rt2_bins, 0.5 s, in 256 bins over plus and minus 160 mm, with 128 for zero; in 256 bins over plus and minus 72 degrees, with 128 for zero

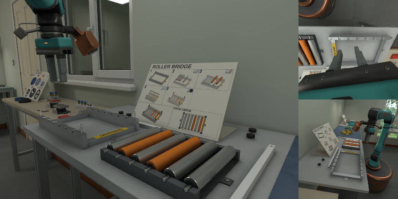R 467 299 217, 9 3 -100, 8 100 4, 36. Camera 14 -207 248, 91 39 -16, 39 -92 -1

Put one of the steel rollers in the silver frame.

0 129 44 88 134 113 115 172
